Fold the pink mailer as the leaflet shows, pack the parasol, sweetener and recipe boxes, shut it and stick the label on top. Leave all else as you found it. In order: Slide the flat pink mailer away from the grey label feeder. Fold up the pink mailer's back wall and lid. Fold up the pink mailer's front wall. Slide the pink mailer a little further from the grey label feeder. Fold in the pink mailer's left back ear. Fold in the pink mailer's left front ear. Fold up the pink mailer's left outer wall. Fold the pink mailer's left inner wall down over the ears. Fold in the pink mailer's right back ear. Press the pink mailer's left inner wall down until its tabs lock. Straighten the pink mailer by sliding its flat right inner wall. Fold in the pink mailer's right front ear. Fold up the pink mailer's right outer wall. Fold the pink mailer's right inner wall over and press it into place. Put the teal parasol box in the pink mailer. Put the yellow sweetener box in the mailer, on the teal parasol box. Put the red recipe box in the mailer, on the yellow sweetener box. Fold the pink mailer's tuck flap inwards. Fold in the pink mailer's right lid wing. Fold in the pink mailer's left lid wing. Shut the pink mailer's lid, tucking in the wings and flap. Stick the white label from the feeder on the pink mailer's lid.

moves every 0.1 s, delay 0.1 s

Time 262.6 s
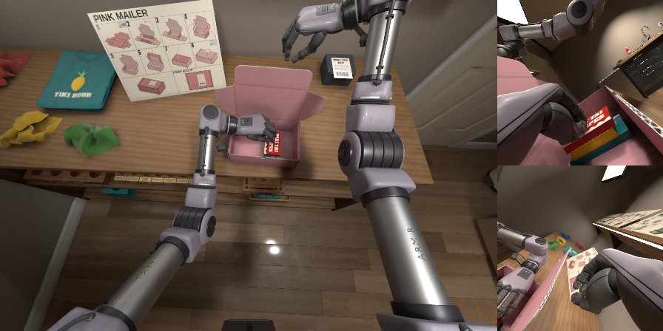C568 R527593365466594506407466516006t515536624i521557626m505557625r488557622l470558609e557586288 L516653333563578499422563502000t517451620i521441626m505443626r488442622l470442610e461631257 E500569

Lt497521506
Lt496525507m500501500
Lt496527507m500501499
Lt495530507
R500500492 Lt495533508
R499501480 L500510497t494535507
R498503470 Lt493537507i500502499
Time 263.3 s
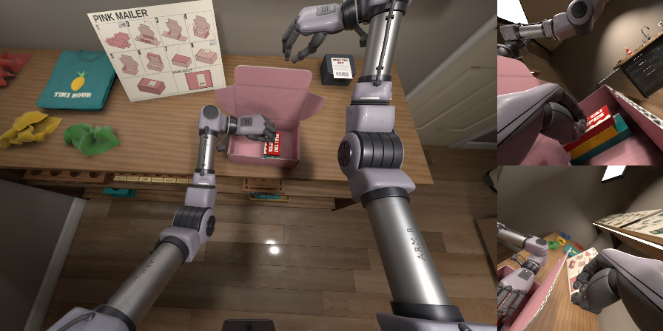C568 R527593364466594506407466516006t515536624i521557626m505557625r488557622l470558609e557588287 L516653334563577499423563502000t518451620i521441626m505443625r488442622l470442610e461631257 E500569

R497503467 Lt493539506
R497503467 Lt493541506
R497503467 Lt493543506
R497503467 Lt493544505
R496503467 Lt493544505
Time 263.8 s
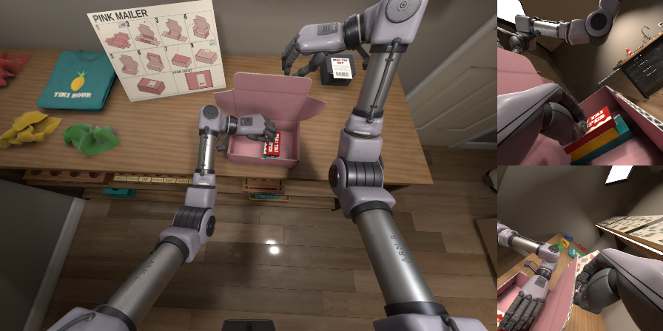C568 R526594348467594507407466517006t515536624i521557626m505557625r488557622l470558609e558605280 L516652333564577499423564502000t517453621i521442626m505443625r488442622l470442610e461631257 E500569

R496505468499500501500
R496508468
R497513469500500501500 Lt492543505
R497516471501500500500i500500499
R498519475504501500500
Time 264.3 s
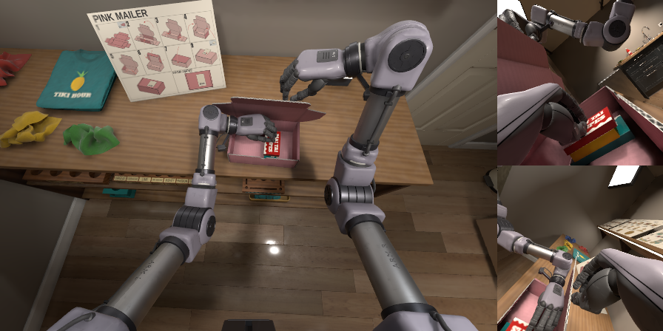C568 R524598331466594508408465517005t514537624i521557626m505557625r488557622l470558609e559621270 L517652333564577499423564502000t516453621i521442626m505443625r488442622l470442610e461632257 E500569

R498520480509502499500
R498519484513504499500 Lt495545505l500500499
R498515489515505500500t503498501i500500501 Lt496545505
R498513492517505500500t504498501 Lt497544505
R499512494517505500500t505498501
